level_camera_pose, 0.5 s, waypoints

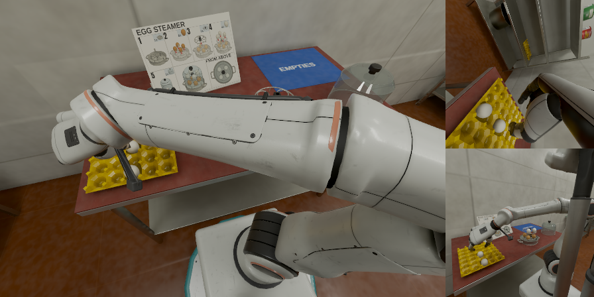R -311 410 304, -12 80 58, -97 3 -24, 33, tips 21 29 177, 22 104 178, 9 62 105, -14 57 94, -30 56 85. Base. Camera 565, 0 80 60, 100 0 0
R422602326488580558403503476033t500500500i500500500m500500500r500500500l500500500 B500500500

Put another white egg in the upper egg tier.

R427623324487582556404503474033t500501500
